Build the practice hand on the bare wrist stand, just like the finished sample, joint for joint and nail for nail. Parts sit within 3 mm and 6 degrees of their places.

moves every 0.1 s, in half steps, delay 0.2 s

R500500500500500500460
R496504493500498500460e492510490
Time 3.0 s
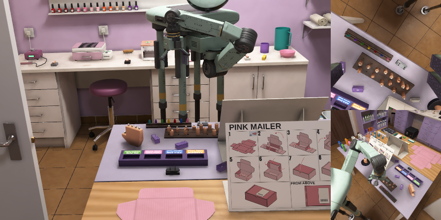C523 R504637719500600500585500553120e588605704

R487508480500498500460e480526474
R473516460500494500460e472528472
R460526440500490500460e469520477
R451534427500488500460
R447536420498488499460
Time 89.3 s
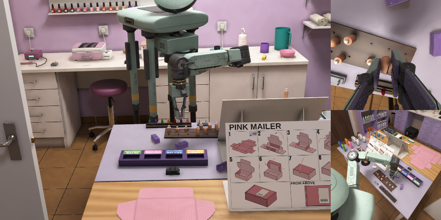C523 R510679669500600499402500479016e585626718

R595450502501538498500
R602458504500538500500e532498560
R603464502500538500500e526486565
R603468502501538498500e521480563
R603470502501536498500e516482558
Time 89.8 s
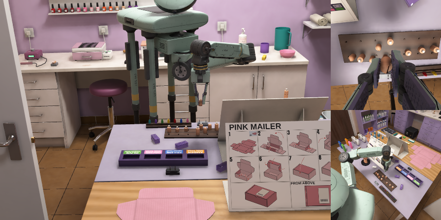C523 R535664670499600500401499514016e594627732

R603470502501536498500e514492549
R603468502501538498500e508484548
R603468502501538498500e506486541
R602468504501538498500e506498531
R603470502501538498500e501486529
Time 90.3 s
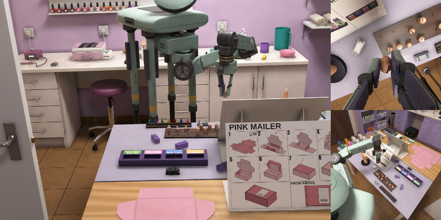C523 R564655671500600500412499548016e599623748

R603468502501536498500e496482522
R603466502499536498500e499492510
R605468503498538499500e496486507
R601470502501538498500e489476501
R603468502501538498500e488480489
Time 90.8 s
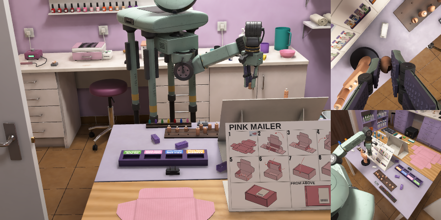C523 R592646672499600500434500575016e599621754

R601468500499538498500e491490479
R601470500499536498500e489490470
R591474501501534498500e482484466
R579480500501530498500e479480463
R554496498499518496500
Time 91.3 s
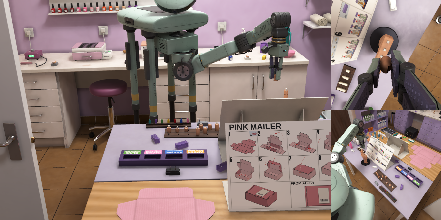C523 R618638672499600500461500592016e596617750

R532512498499508496500
R515518500
R504516499
hold
R499504498
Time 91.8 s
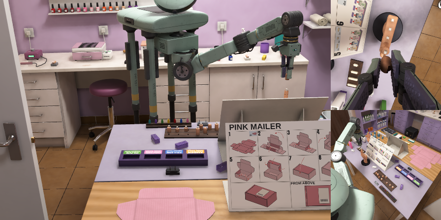C523 R631638673500600500476500597016e594615745

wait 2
R500500500
hold
R500502500
R500508500
R500518500
R500524500
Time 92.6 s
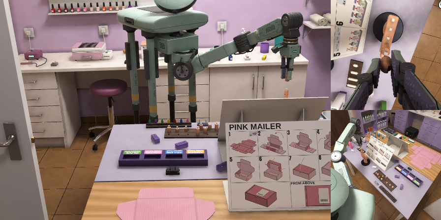C523 R631639672500600500476500597016e595616746

R500526500
R500524500
R500522500
R500518500
R500514500
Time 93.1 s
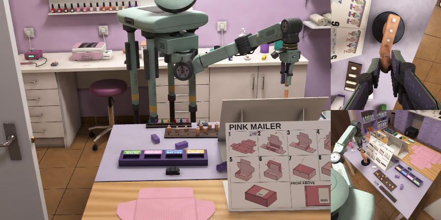C523 R631646672500600500475500597016e597619748

R502512501
R500510500
R500510500
R500510500
R500508500
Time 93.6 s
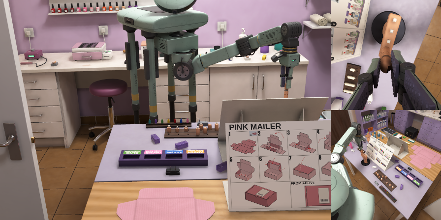C523 R631649672500600500475500597016e598621750

R500504500
hold
hold
R500500500500500500511
hold
hold
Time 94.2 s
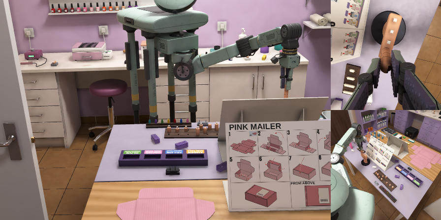C523 R631651672500600500475500597016e599622750

hold
hold
hold
R500486500
R498472499
R494462498
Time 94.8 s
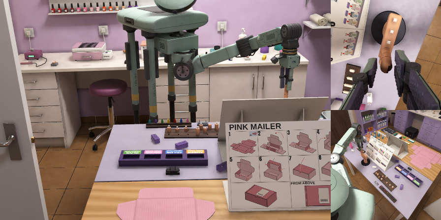C523 R631651672500600500475500597027e599622750

R486462498
R465480499
R445504498
R424522497
R408530496
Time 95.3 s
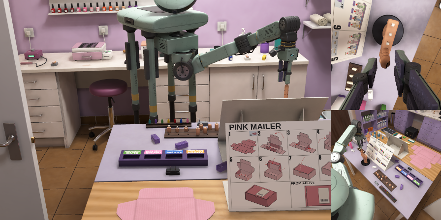C523 R627643672500600500475500597027e597618749

R403534497499498502500
R402536497
R402536497501498502500
R400536494
R402536495
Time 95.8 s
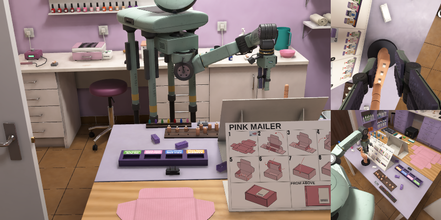C523 R603651671501600499475501597027e599620757

R400538496
R400538496499498502500
R402536495
R402536495
R402536495
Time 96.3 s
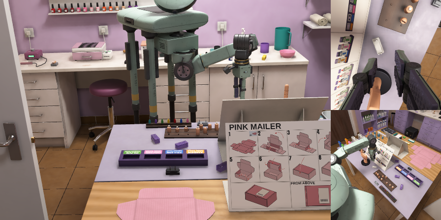C523 R576661670501600500474500596027e599621755

R402540495499498502500
R402542495
R408546496
R410548497e491530442
R418552497e493542440
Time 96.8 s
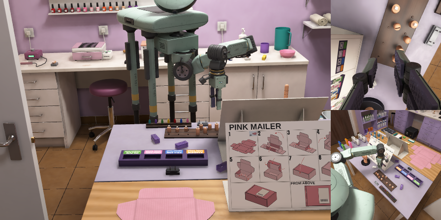C523 R549672669501600500472500596027e597621745

R426554497499498502500
R451546497
R471540499
R490528499
R498516499
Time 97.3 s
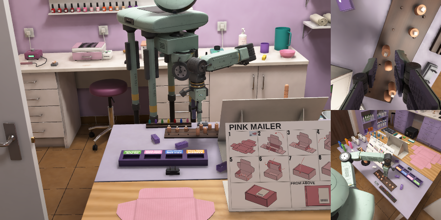C523 R528686668501600500471500596027e593627731

R502508501
hold
hold
hold
R501512498
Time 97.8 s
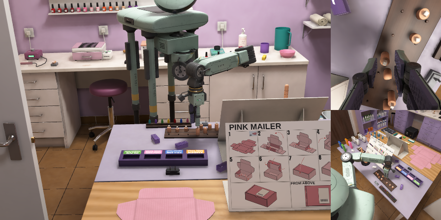C523 R527690668500600500471500596027e594629730

R503524497500502500500
R502532499
R502534501
R500526500
R500516500
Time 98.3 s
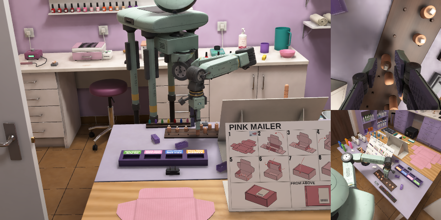C523 R528696668500600500472500596027e594632729

R500508500
hold
hold
R500500500500500500473
hold
hold
